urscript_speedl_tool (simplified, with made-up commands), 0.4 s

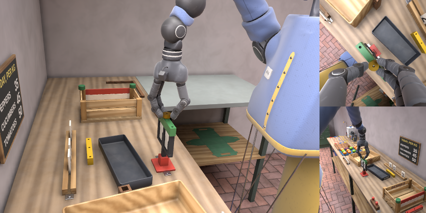R 48 347 814, 1 100 0, -90 1 44, 20, tips 0 -22 177, 15 20 179, -15 20 179. Base. Camera 560, 2 38 93, 100 -6 0

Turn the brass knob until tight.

speedl(in_tool([0.005, 0.000, 0.001, -0.01, 0.01, 1.56]), a=5)
rq_move(251)
set_thumb([0.000, 0.035, -0.014])
set_index([0.000, -0.030, -0.011])
set_middle([0.000, -0.028, -0.010])
set_base([0.000, 0.000, 0.000])
